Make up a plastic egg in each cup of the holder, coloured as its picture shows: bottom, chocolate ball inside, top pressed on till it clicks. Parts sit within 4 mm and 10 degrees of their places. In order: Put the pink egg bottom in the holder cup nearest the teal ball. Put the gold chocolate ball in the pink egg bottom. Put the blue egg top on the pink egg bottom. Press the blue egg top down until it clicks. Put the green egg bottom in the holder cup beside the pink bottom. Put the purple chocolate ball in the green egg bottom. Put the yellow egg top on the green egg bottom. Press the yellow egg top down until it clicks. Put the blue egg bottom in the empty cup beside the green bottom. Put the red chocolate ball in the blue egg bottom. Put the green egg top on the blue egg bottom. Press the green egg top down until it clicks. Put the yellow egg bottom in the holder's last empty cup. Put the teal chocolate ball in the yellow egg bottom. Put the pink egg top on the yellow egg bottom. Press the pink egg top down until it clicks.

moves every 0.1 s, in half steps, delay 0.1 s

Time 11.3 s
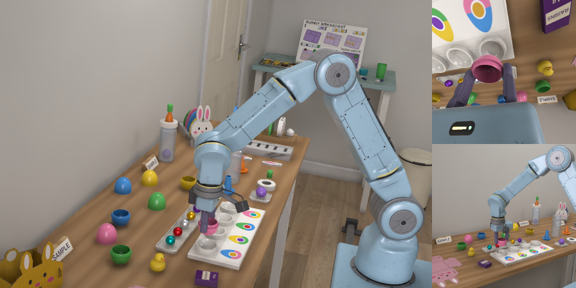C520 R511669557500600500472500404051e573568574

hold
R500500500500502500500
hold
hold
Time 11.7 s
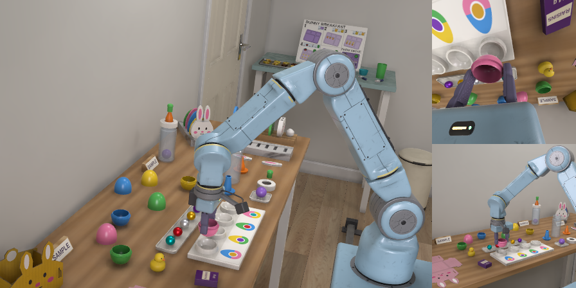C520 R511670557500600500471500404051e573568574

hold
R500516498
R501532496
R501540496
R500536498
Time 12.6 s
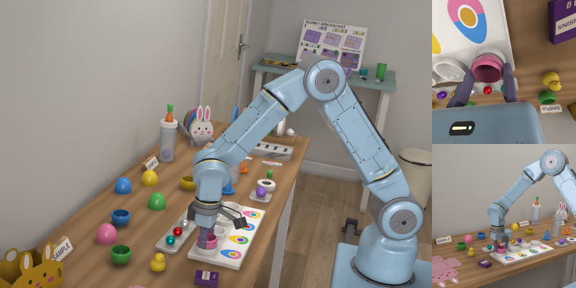C520 R511679556500600500471500404052e567572573

hold
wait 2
R500498498
R498492498
R498480498
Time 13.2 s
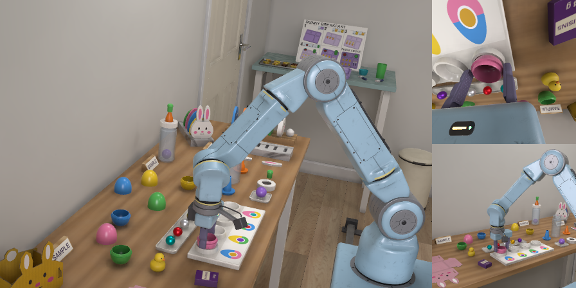C520 R511679556500600500471500404057e568572573

R499468506
R491470537
R484480568500500500477
R479488586
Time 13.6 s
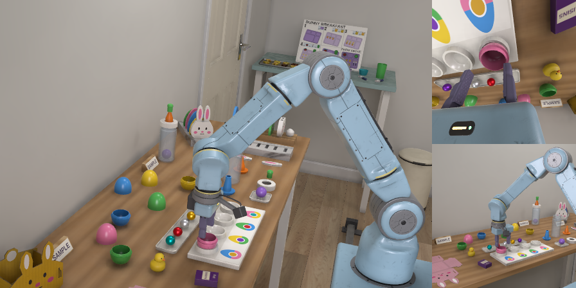C520 R509673564500600500471500404057e570569577

R478492591500502500500
R477496595
R477498593
R478496590500502500500
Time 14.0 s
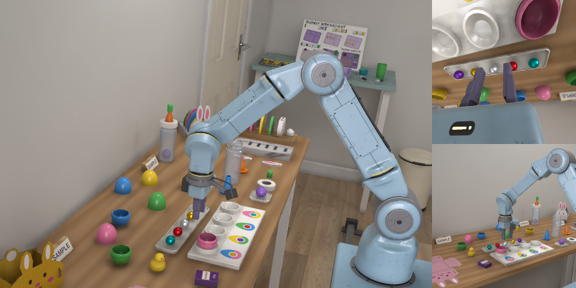C520 R505671581500600500470500404034e570570584

R481498584
R484506566e489514539
R490516543
R494516521
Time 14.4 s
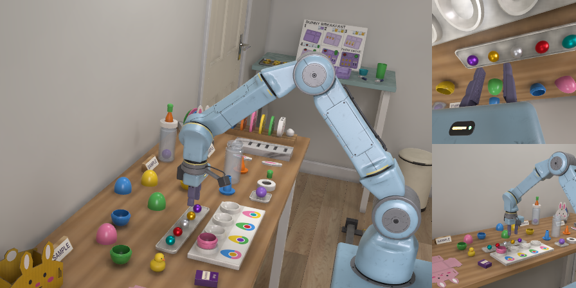C520 R501673598500600500470500405034e567574594

R497512506
hold
R500502500
hold
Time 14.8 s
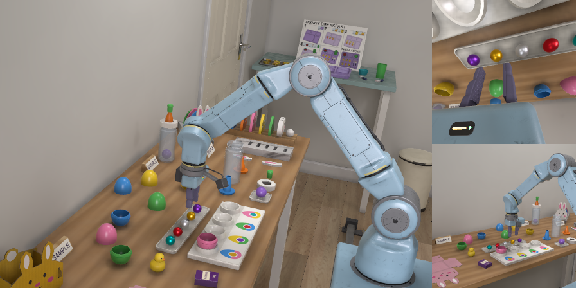C520 R500674599500600500470500405034e566575595

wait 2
R502516500
R502534500
R500542500
R500540502
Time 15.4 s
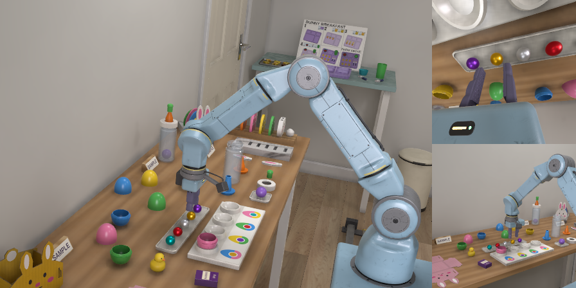C520 R500679599500600500470500405034e564577595

R501528504
R503514507
hold
hold
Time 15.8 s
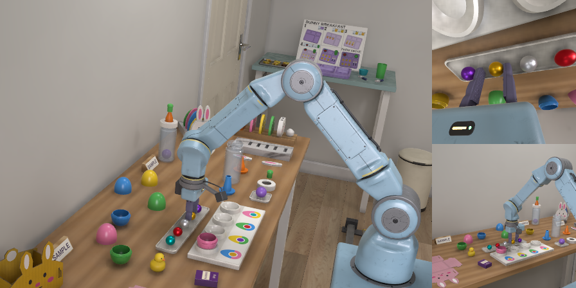C520 R501684600500600500469500405034e562579596

R500500500500500500490
hold
hold
hold
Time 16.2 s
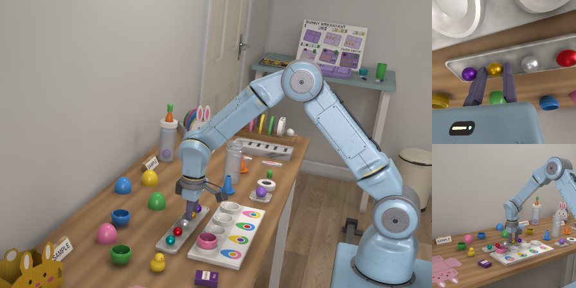C520 R501684600500600500469500405025e562579596

hold
hold
R500482500
R501462496
R506444479
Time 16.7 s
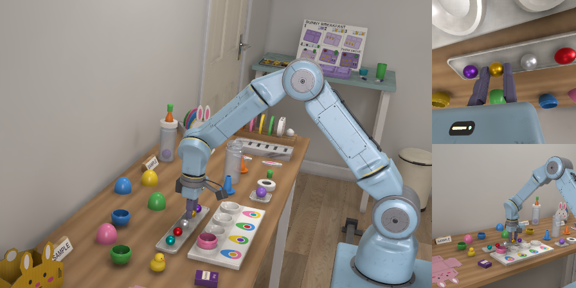C520 R501681600500600500469500405024e563578596

R512436455
R520448432
R523466417500498500500
R524480409
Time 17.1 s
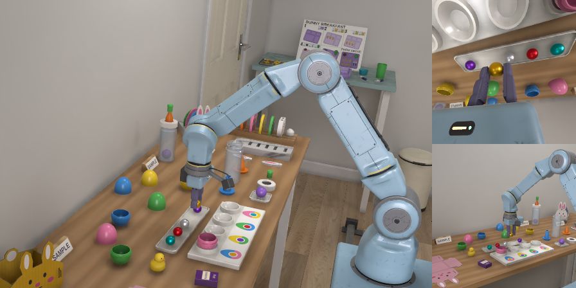C520 R504670589500600500470500405024e569571590

R526486409500498500500
R526488411
R526490413
R520498432500498500500
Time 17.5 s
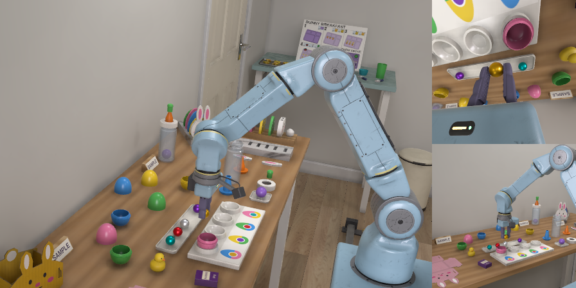C520 R510666569499600500471500404024e574567581

R514510456
R506514477
R502512490
hold
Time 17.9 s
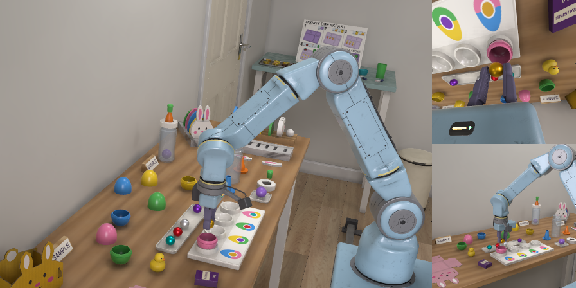C520 R512668560499600500472500404024e575566576

hold
hold
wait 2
R499518496
R499534492
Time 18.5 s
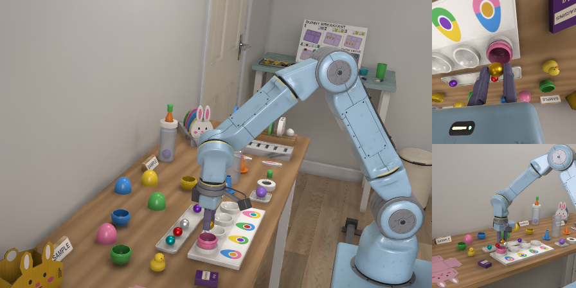C520 R512669560500600500472500404024e574567575

R499532494
R500518498500500500505
R500508500
hold
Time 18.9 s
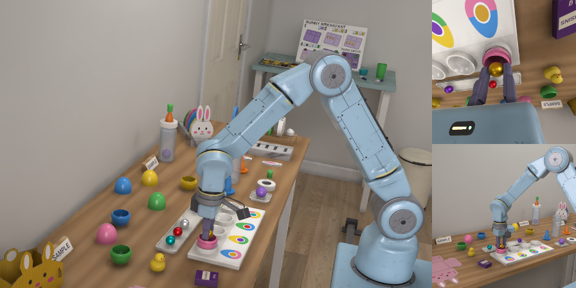C520 R512675559500600500472500404030e571569575

hold
hold
hold
R490490512500498500500
R475482528500496502535
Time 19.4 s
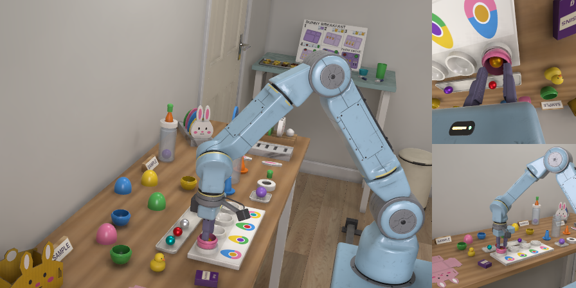C520 R512675559500600500472500404029e571569575

R456486553499492504500
R440492575501488506500
R430496587501486508500
R428496587500484510500
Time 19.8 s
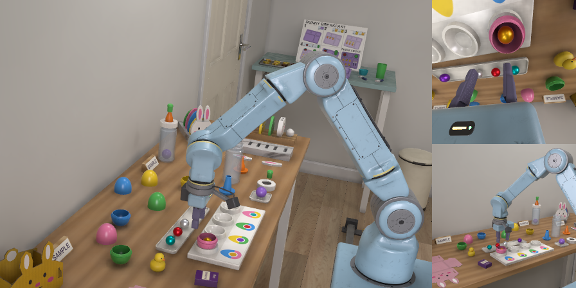C520 R503672570497600500477499403055e568571580

R430496587500482512500
R430496585500480512500
R430496585500480512500
R428498585500480512500e475542561
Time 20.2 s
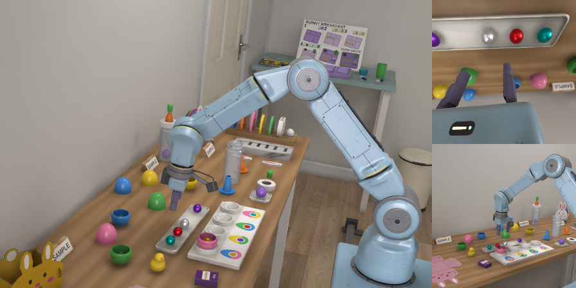C520 R488671589489599499491498400064e562577592

R430496583500480512500e475546561
R428496587502480513500e474552556
R430496585502482513500
R430496583500482512500
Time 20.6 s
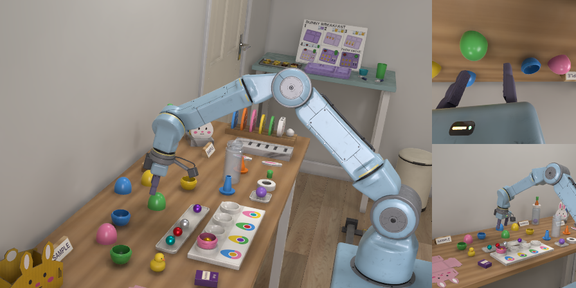C520 R470670610480598497509499400064e555591607

R433496577500484510500
R439496570501488508500
R446500562501490506500
R454510555499492506500
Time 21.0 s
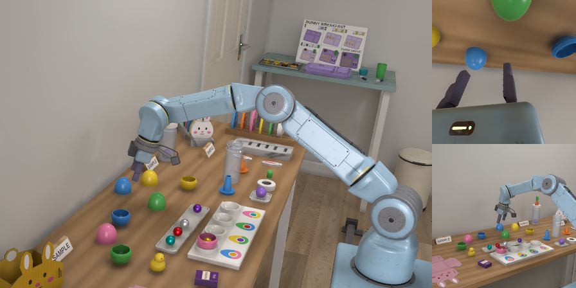C520 R457669625474596495519500402064e549603613

R469514537499494504500
R485514516
R495508503
hold
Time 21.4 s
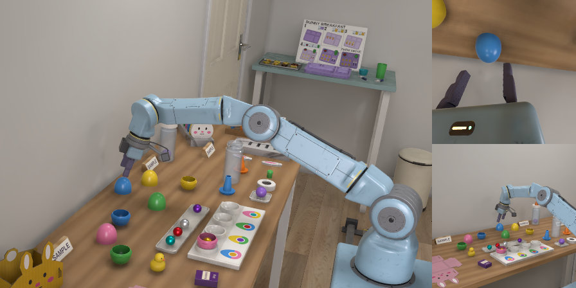C520 R451672634472596493524500403064e544617616

R500502500
hold
hold
hold
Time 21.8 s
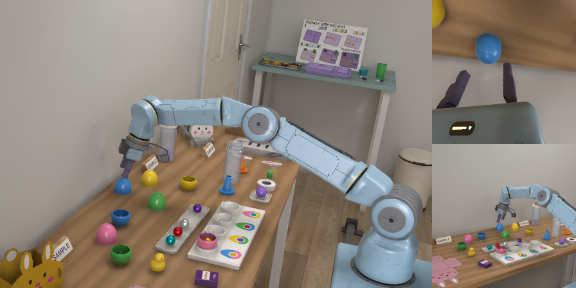C520 R451672634472596493523500403064e543617616

R500520500
R498544498
R498558500
R500558500
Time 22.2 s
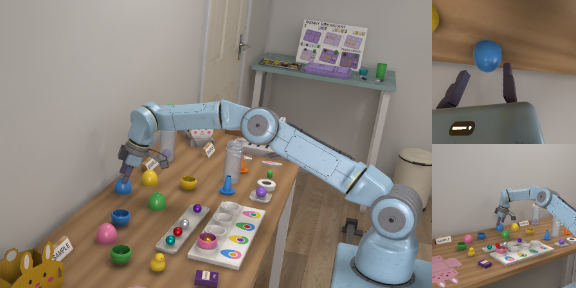C520 R450679633472596493523500403064e543618616

R499540504
R499518508
R499506506
hold
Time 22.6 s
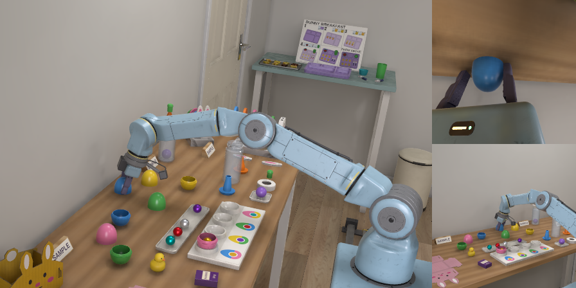C520 R450686634472596493523500403064e542622617

R500500500
R500500500500500500486
hold
hold
hold
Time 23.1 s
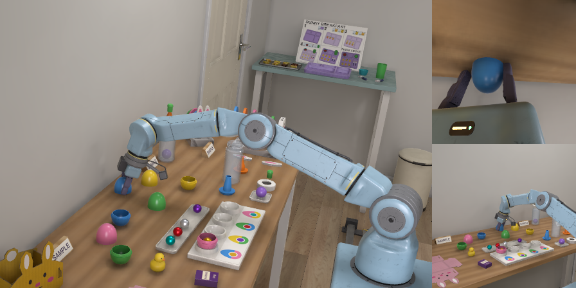C520 R450686635472596493523500403057e542623618

hold
hold
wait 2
R500478500
R505454497500502500500
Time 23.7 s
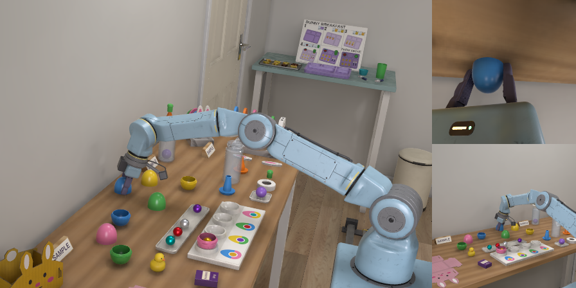C520 R450685635472596493523500403051e542622617

R520434477500506502500
R537432454500510500500
R550448438500512500500
R555474429500512500500
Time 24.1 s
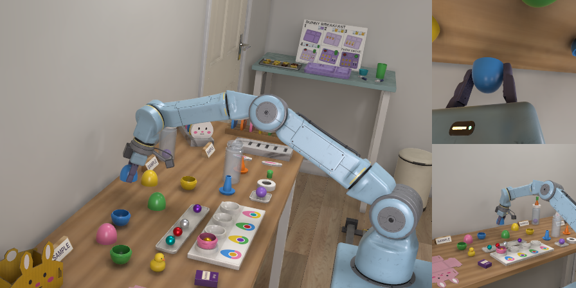C520 R456672628471596495518500402051e547608615

R560486423500514500500
R566488416500516498500
R568492415500518498500
R568494417500518500500
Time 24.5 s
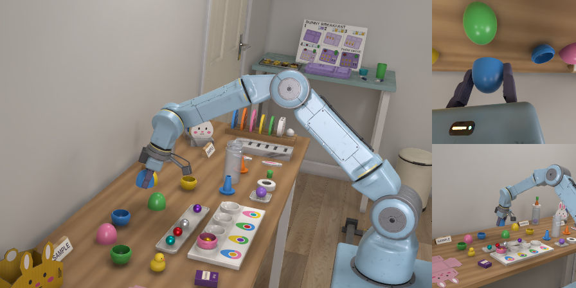C520 R469669610471596498506500400051e557588607

R566492414500518500500
R566492412500518498500
R568492415500518498500
R568492415500518500500
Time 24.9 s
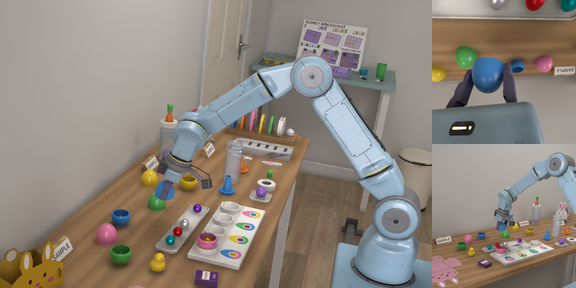C520 R484667591471596503492500400051e566575593

R568492415500518500500
R568492413498516498500
R566492414498514498500e544470449
R566492416500514500500e543474451
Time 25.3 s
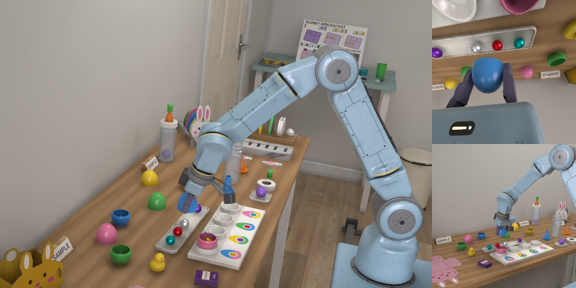C520 R499665572471596506480500402051e576566578

R558498425500512500500
R545506441500508500500
R526514466
R513514484500502498500
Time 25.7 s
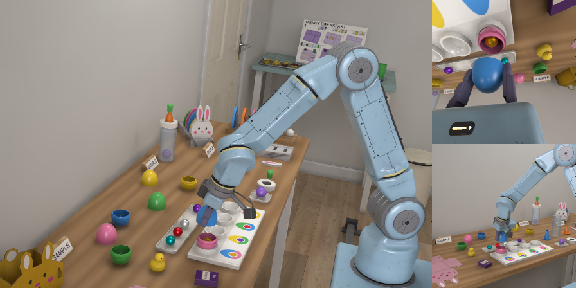C520 R511666557471595508472500404051e583562567

R503510496
R500506500500500500500
hold
R500500500
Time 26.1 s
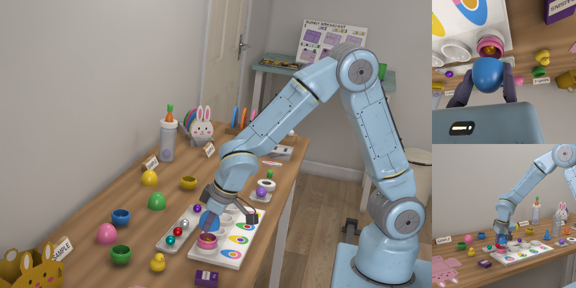C520 R511668557472596508471500404051e583562566

hold
hold
R501514496
R499528494
R499532496
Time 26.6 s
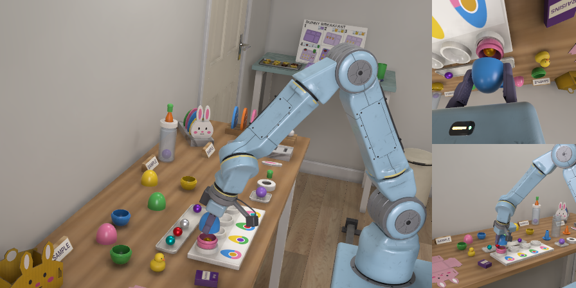C520 R511671556472596508472500404051e581563565

R500530498
R500522500
R500512500500500500505
hold
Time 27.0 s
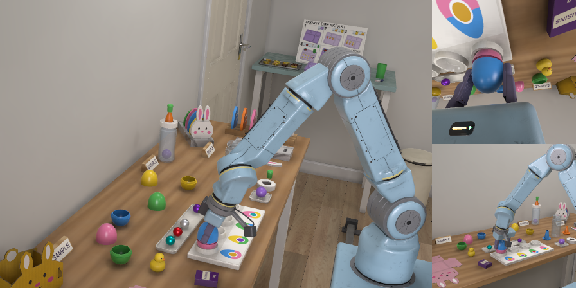C520 R511675556472596508472500404052e578565564

hold
hold
R500500500
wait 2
R500498498
R499494496
R499478496498500498500
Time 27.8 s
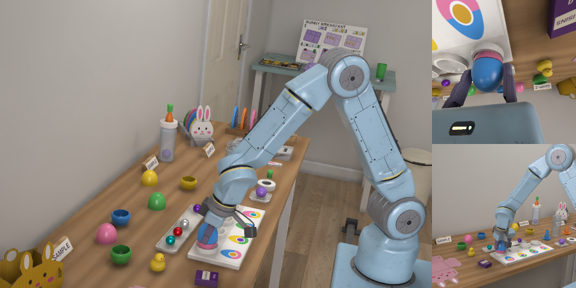C520 R511675556472596508471500404056e578565564

R502464498497500493500
R504458503497500485500
R503460505494500477500
R504466511492500474500
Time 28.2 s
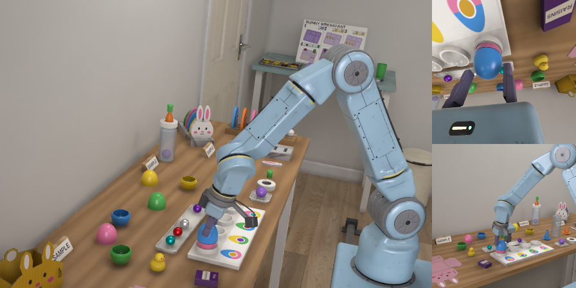C520 R512668555480598506471500404056e580563569

R506474521492500474500
R508488534492500478500
R507504542493500482500
R505516531
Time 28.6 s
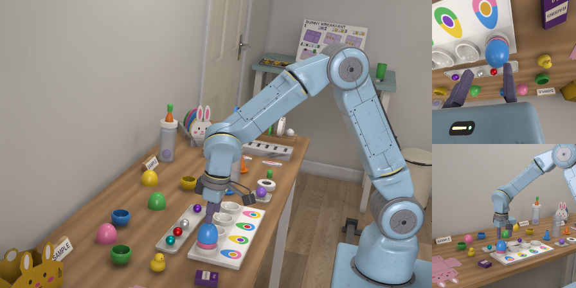C520 R513663560496600501471500404056e579564574

R502524513
R502524502
R500520500
R500520500500500498500
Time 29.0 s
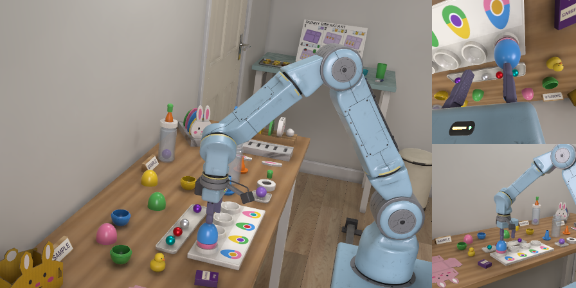C520 R514666564499600500471499404056e577565577

R500520500
hold
hold
R500506500
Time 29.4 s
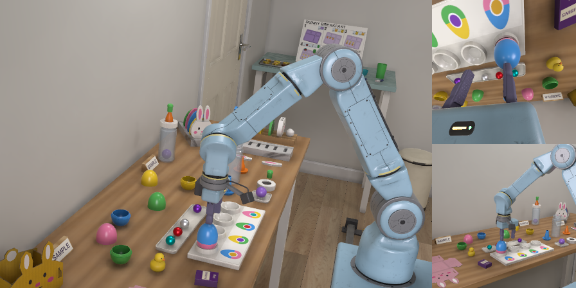C520 R513666564499600499471499404056e577565577

R498496500
R485488493
R467484482502500500508
R437494468
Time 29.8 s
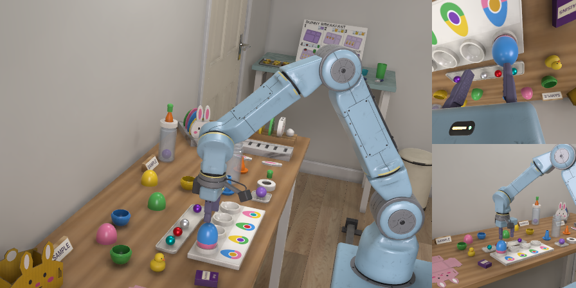C520 R511664563500600500471500404057e577565576

R412504456
R403510452
R403508452
R401508452
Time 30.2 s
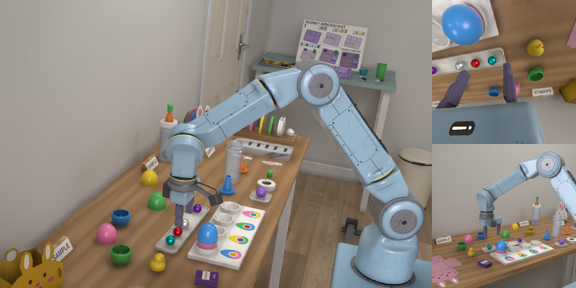C520 R493665553500600500471500404064e564574572

R403510450
R413508454
R422506462
R429510465
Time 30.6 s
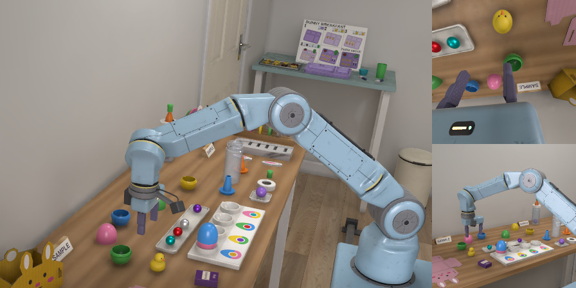C520 R472667543500600500471500404064e549591565

R437518468
R455520478
R475516490
R492512497
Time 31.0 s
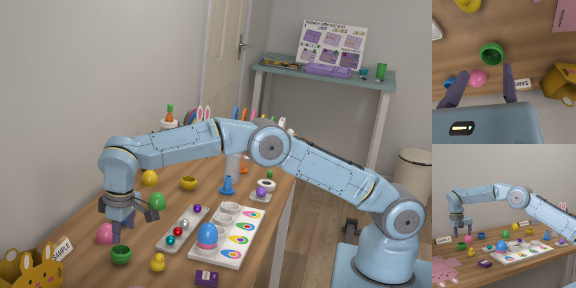C520 R461670538500600500471500404064e539609559

hold
hold
hold
hold
hold
